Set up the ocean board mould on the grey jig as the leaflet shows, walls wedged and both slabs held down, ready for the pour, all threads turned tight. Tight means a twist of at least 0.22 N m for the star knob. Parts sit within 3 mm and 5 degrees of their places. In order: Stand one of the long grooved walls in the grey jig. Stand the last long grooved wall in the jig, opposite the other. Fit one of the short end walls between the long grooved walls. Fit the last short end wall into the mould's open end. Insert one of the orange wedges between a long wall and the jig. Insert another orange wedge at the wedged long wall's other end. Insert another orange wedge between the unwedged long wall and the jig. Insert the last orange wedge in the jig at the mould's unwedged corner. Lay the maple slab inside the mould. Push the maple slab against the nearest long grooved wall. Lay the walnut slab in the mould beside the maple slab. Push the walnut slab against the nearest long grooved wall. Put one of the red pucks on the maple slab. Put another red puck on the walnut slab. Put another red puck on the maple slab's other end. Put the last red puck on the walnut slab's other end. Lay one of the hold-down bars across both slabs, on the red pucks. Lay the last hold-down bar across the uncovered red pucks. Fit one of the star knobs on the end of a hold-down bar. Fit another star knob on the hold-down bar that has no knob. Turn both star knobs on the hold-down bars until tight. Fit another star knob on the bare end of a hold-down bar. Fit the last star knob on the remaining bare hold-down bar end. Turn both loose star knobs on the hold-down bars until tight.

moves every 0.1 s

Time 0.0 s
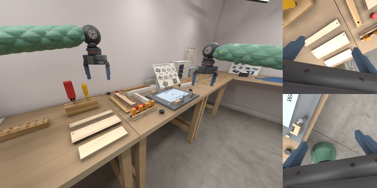C523 R603550407500600500599500488110e663512296 L437533385500600500599500488110e341499305 E507522

R500499499 L500499499
R500498499 L500498499
R500495499e496499506 L500495499e504497505
R500492498e497495506 L500491498e504493505
R500488498e497491506 L501488498e504489506
R500485499e497489506 L501485498e504486506
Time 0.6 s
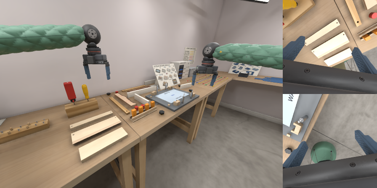C523 R603549407500600500599500488110e663512296 L437533385500600500599500488110e341499305 E507522

R500482499e496485507 L500482499e504483506
R500480499e496483506 L500480499e504481506
R500476499e496481506 L500477499e504479506
R500473499e496479506 L500473499e505477505
R500474498e496480506 L500473499e505478505
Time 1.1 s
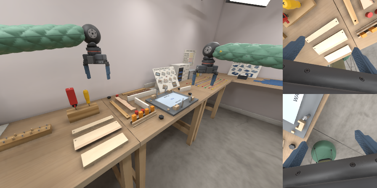C523 R603549407500600500599500488110e663511296 L437533385500600500599500488110e341498305 E507522

R500477498e496482507 L500476498e504480506
R501477499e496482507 L501477499e504479506
R500478500e496481507 L500478499e504479506
R500478499e496481507 L500478499e504479506
R500477498e496480506 L500478498e504478506
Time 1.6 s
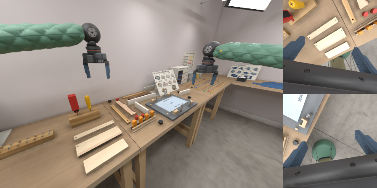C523 R603548407500600500599500488110e663512296 L437531385500600500599500488110e341499304 E507522

R500477498e496481506 L500478498e504478506
R500476499e496480507 L500476498e504478506
R500476499e496480507 L500475499e505477506
R500477499e496481507 L501477499e505478506
R500478499e496481507 L501478499e505479506
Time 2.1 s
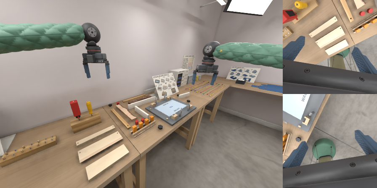C523 R603548407500600500599500488110e663512296 L437531384500600500599500488110e341499304 E507522

R500478499e496481507 L500478499e504479506
R500477498e496481507 L500477498e504479506
R501477498e496480506 L500477498e504479506
R501478498e496481507 L500478498e505479506
R500478499e496482507 L500478499e505479506
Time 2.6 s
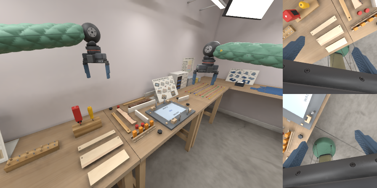C523 R603548407500600500599500488110e663511296 L437531384500600500599500488110e341498304 E507522

R500478499e496481508 L501478499e505479507
R500478499e496481507 L501478499e504479507
R500477498e496480507 L500477498e504478506
R500477498e496480507 L500477498e504478506
R500476498e496480507 L500476498e505477506
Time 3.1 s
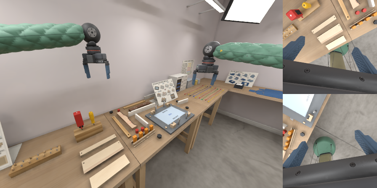C523 R603548407500600500599500488110e663512296 L437532384500600500599500488110e341499304 E507522

R500477499e495480508 L500477499e505477506
R500477499e495481508 L500477499e505478506
R500477499e495481507 L500477499e505479507
R500479498e496482507 L501478498e505480507
R500479498e496482507 L501479498e505480507
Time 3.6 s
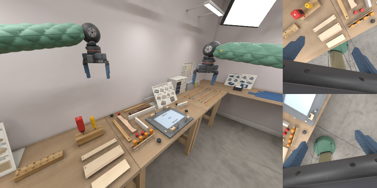C523 R603548407500600500599500488110e663511295 L437531384500600500599500488110e341498304 E507522

R501477499e495481508 L500477498e505478507
R501477499e495481508 L500478498e505478506
R500478498e495481508 L500477498e505479507
R500479498e496481508 L500478499e505479507
R500477498e495480508 L500477499e505478507
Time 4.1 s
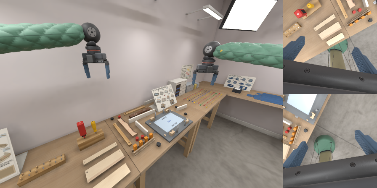C523 R603548407500600500599500488110e663512295 L437531384500600500599500488110e341499304 E507522

R500477499e495481508 L500478498e505478507
R500477499e495481508 L501478498e505479507
R500477498e495480508 L501477499e505478507
R500477498e495480508 L500477499e505478507
R501478498e496481508 L500478498e505478507
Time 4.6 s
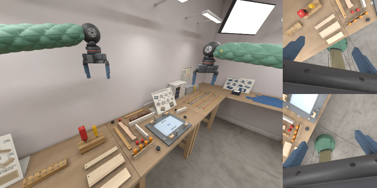C523 R603548406500600500599500488110e663511295 L437532384500600500599500488110e341498304 E507522

R500481498e496482508 L500481498e504479507
R500484499e496484508 L500484498e504481507
R500489499e495489508 L500488498e505487507
R501492498e495495508 L501491498e506492507
Re495499508 Le506496507
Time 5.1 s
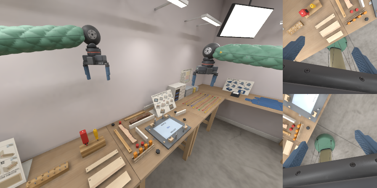C523 R603550407500600500599500488110e663512295 L437533384500600500599500488110e340500304 E507522

hold
R500498499
hold
L500497498
hold
R500495498 L500495498
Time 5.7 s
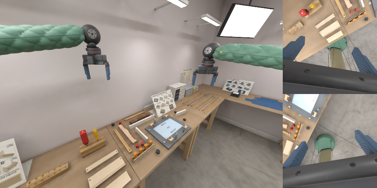C523 R603550407500600500599500488110e663512295 L437533384500600500599500488110e340499303 E507522

R500489498e495493508 L500490499e505491507
R500481498e495485508 L500481499e505482507
R500474498e495479508 L500474498e506476507
R501474498e494480509 L500474497e506478507
R501474498e494481509 L501475498e506478508
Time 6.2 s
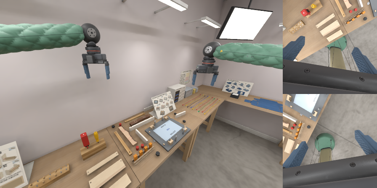C523 R603548406500600500599500488110e663512295 L437532384500600500599500488110e340499303 E507522

R500477498e494481509 L501477499e506478508
R500479499e495481509 L500478499e506478508
R500478499e495480509 L500477499e505478507
R500478499e495480508 L500478498e505477507
R500485498e496484508 L500485498e504481507
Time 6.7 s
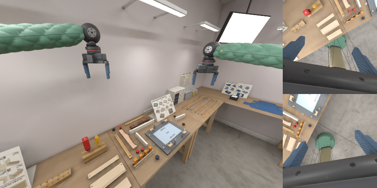C523 R603548406500600500599500488110e663511295 L437532384500600500599500488110e340498303 E507522

hold
hold
hold
R500497499
hold
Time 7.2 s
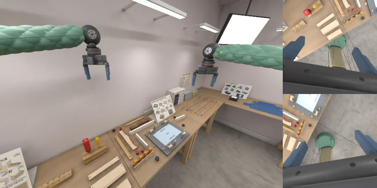C523 R603550406500600500599500488110e663512295 L437533384500600500599500488110e340500303 E507522

E499504
E492524
E483553
E475579
E473586
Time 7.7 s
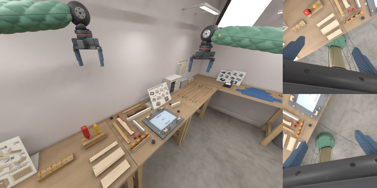C533 R593546412500600500600500493110e659509304 L428530381500600500600500493110e336496295 E504532

E478569
hold
hold
hold
hold
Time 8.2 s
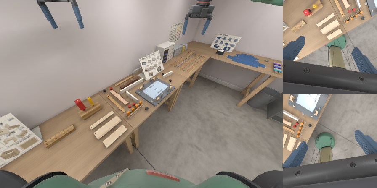C547 R579541421500600500600500501110e653504318 L417525378500600500600500501110e332491285 E500546

hold
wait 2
B500499501
B502496502
B504492504
B506488507
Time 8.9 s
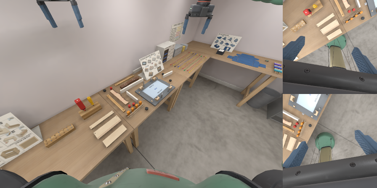C547 R579541422500600500600500501110e654504319 L417525378500600500600500501110e332491286 E500546

B509484510
L504498499 B511479512
B513475514
B515471517
B518467519
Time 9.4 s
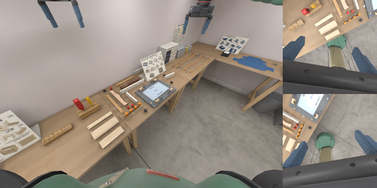C547 R580541422500600500600500501110e654504319 L417525378500600500600500501110e332490286 E500546

B519464521
B522459524
B523456526
B525453528
B526452528
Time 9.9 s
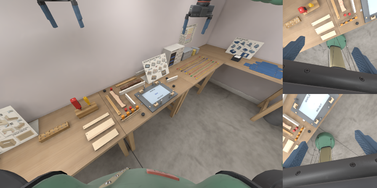C547 R579541422500600500600500501110e655504322 L417525378500600500600500501110e334491286 E500546

B528448530
B529446531
B531443533
B532442535
B532441535
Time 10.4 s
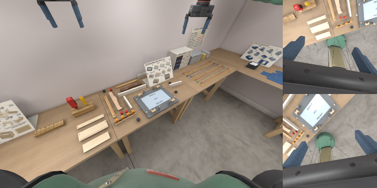C547 R579541422500600500600500501110e653504319 L417524378500600500600500501110e332491286 E500546

B533440535
B534437537
B534438537
B534438536
B535437537
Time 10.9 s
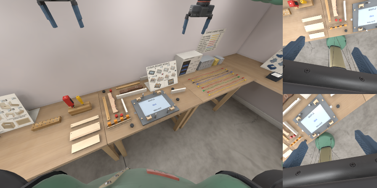C547 R579541422500600500600500501110e653504319 L417524378500600500600500501110e331491286 E500546

B534437537
B533439536
B534438536
B533440535
B531442534
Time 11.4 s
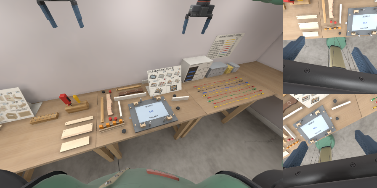C547 R579541421500600500600500501110e654504322 L417524378500600500600500501110e333491285 E500546

B531443534
B531444533
B528449530
B526451528
B526452528
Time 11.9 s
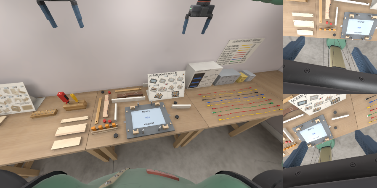C547 R579541421500600500600500501110e652504318 L417524377500600500600500501110e331491285 E500546

B524455526
B521460524
B520463522
B518466520
B516470517
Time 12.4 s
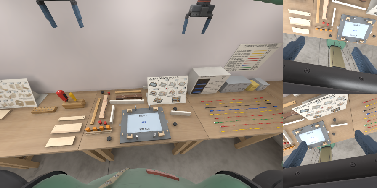C547 R579541421500600500600500501110e653503318 L417524377500600500600500501110e331491285 E500546

B514474515
B512478513
B509483510
B507487508
B504491505
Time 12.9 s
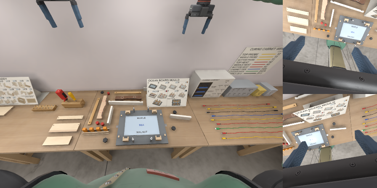C547 R579541421500600500600500501110e653503318 L417524377500600500600500501110e331491284 E500546

B502495503
R499498498
hold
hold
hold
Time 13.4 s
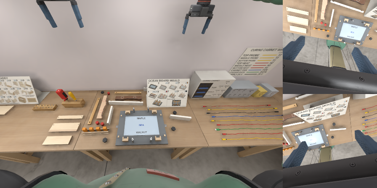C547 R579541421500600500600500501110e653504319 L417524377500600500600500501110e332491285 E500546

hold
hold
hold
hold
hold
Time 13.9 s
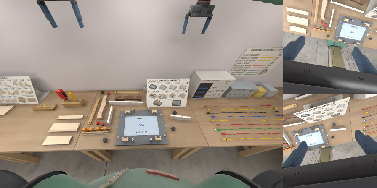C547 R579541421500600500600500501110e653504318 L417524378500600500600500501110e331491285 E500546

hold
R503517491500507500500 L502519502500506500500
R506536484500514500500 L504541507500512500500e501515518
R510552479500518500500 L505557511500516500500e501520521
R510555477500520500491 L506561512500518500494e501521522
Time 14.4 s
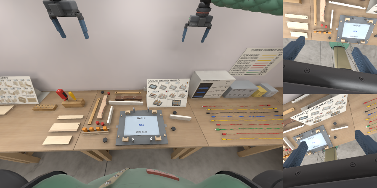C547 R581554417500600500599500484110e659509315 L418539381500600500599500486110e331496289 E500546

R511559474500522500500 L506566511500519500500e502524524
R511559473500523501477 L506566511501519500481e503523524
R510559473500522501500 L505565510501519500500e505523525
R510559473500522500486 L505565510500519500486e507523527
R509558474500522500500 L505564511500518500500e509523528
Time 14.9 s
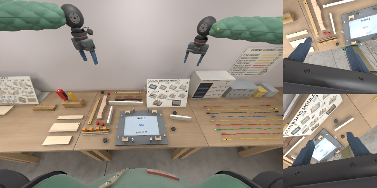C547 R587587403500600500584500446071e669521307 L421575387500600500588500453077e330508298 E500546

R509558475500522500485 L505565512501519499487e510524528
R509560475500522500500 L505566512501519499500e512524529
R509559475501522500485 L505566512500519500487e513525530
R510560473501523500500 L505567512500519500500e515526531
R510559474500522501492 L505565512501519500487e515528530
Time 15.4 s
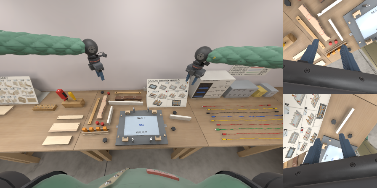C547 R591615392500600500559500419041e676532300 L423607394500600499569500428051e334520311 E500546

R510558474500522501500 L505564511501519500500e517528530
R509558474500522500500 L505565511501519500496e518530530
R509560474500522500500 L505566512501519500500e521531531
R508559475500522500500 L504565513501519499500e522532530
R509558475500522500500 L504565513500519499500e523534529
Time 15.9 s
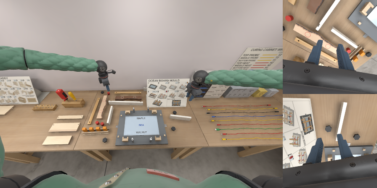C547 R597651378500600500518500402033e679544296 L426645401500600500537500407034e341535323 E500546

R509558474501522500500 L504567512500519500500e526537530
R508550478501519500500 L504564512501518500500e527536528
R506541480500516500500e498512506 L505564512501518500500e526542525
R503523488500509500500e496510508 L504558511501517500500e520551517
L502547509501514500500e515546511
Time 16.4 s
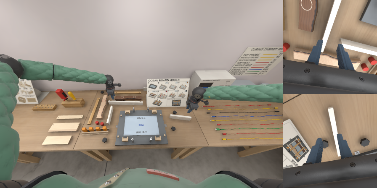C547 R601674368500600500488500401033e680552294 L428677407500600499507499400034e351554334 E500546

L500526505
L500508501501502500500
hold
hold
R500499499
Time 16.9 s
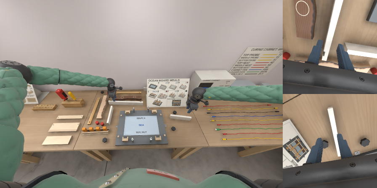C547 R601674368500600500487500401033e681553294 L429686409499600500497500400034e353560336 E500546

hold
R498498499 L498499499
L497498499
hold
hold
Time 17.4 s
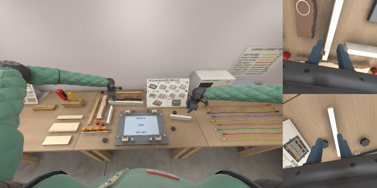C547 R601674368500600500487500401033e680553294 L429686409500600500497500400034e353560335 E500546

hold
L518500498
L538502497e529509521
L554506497500501499500e539511527
L557510497e542514527
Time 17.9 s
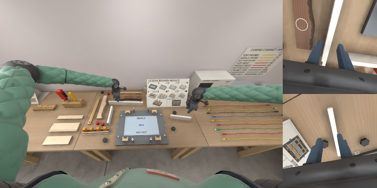C547 R601675368500600500487500401033e681553295 L439688409500600500497500400034e361562341 E500546

L547516497
L529519497
L512523498
L502524498
L498515498
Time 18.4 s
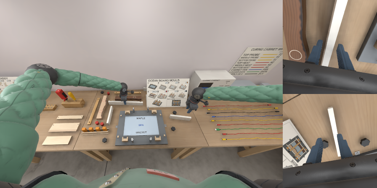C547 R600675367500600500487500401033e680553294 L456700408500600500497500400034e371570347 E500546

L499504499501500500466
hold
hold
hold
hold
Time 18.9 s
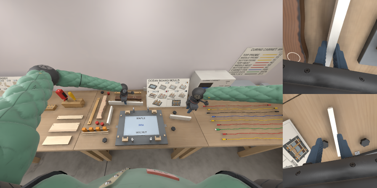C547 R600675367500600500487500401033e680553294 L456701408500600500497500400016e372571347 E500546

hold
hold
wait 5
L499498498
hold
hold
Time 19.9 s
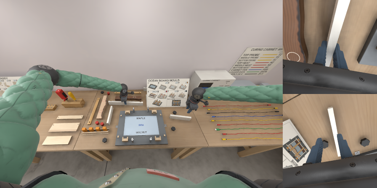C547 R600675367500600500487500401033e680553294 L456701408500600500497500400016e372571347 E500546

hold
L501481496e502492502
L503462491500500499500e495479500
L509450480500499498500e491474498
L514448467500498498500e488478495
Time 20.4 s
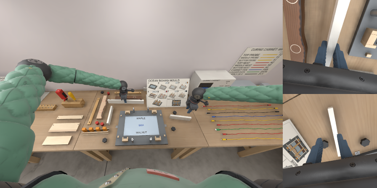C547 R600675367500600500487500401033e680553294 L459687402502600501498501400016e368563345 E500546

L518452459500498498500e490481495
L522458452500498498500e494483497
L524470447499499498500e499487500
L525480444499499499500e505496503
L526491442e510503506
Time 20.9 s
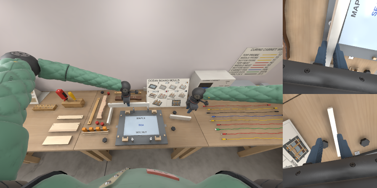C547 R600675368500600500487500401033e680553295 L472670377504600501501501400016e363553344 E500546

L528499440e515509509
L527508440499500500500e520513512
L526512441500499501500e525518514
L526515442e528524514
L526517442499500501500e530527514
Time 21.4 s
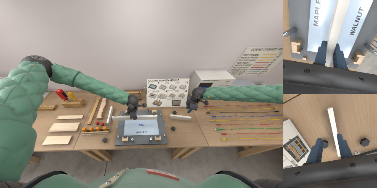C547 R600675368500600500487500401033e680553294 L485675349503600501503501400016e372560349 E500546

L525518442499500501500e534531513
L525519443500500501500e536532513
L523516449500500501500
L518512458
L509506476
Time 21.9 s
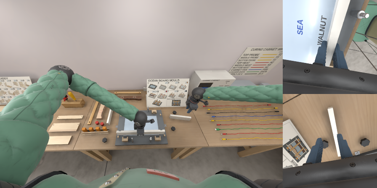C547 R600675368500600500487500401033e679553295 L498685322501600500503500400016e388575355 E500546

hold
L499498499
hold
L499498499
hold
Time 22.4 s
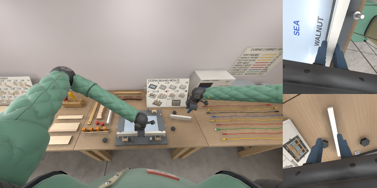C547 R600675368500600500487500401033e680553295 L498685321501600500503500400016e389577355 E500546

L500500499
L501502501500499501500
L501505501
L500509501
L499514500
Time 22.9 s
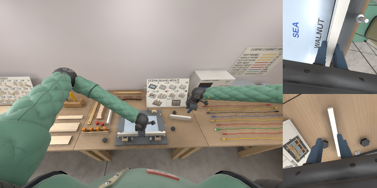C547 R600675368500600500487500401033e679553295 L499688322500600500504500400016e390579355 E500546

L499516499e505510499
L499516498e505508500
L499515499
L499511498
hold
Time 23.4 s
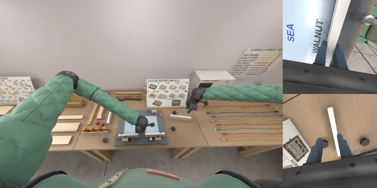C547 R600675368500600500487500401033e680553295 L499696322500600500504500400016e392584355 E500546

hold
L500505499
hold
hold
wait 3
L500494499
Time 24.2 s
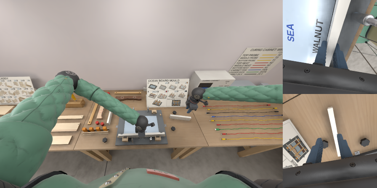C547 R600675368500600500487500401033e680553296 L499696322500600500504500400016e392584355 E500546

L500483498
L500473498
L498471498
L498480498
Le502494502
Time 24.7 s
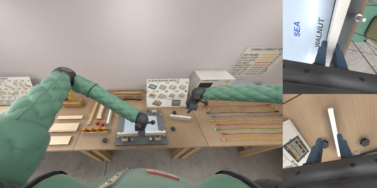C547 R600675368500600500487500401033e679553295 L499686322500600500504500400016e390578355 E500546

hold
hold
hold
hold
L499501499
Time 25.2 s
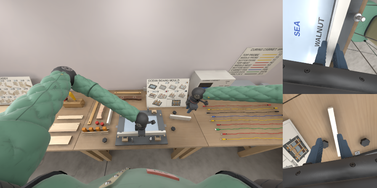C547 R600675368500600500487500401033e679553295 L499686322500600500504500400016e390577355 E500546

L499503499
L499508499
L499511499
L499515499
L499516499
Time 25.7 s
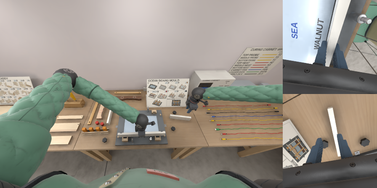C547 R600675368500600500487500401033e679553295 L499691322500600500504500400016e391581355 E500546

L499516498e505509500
L499512498
L499506498
L499505499
hold
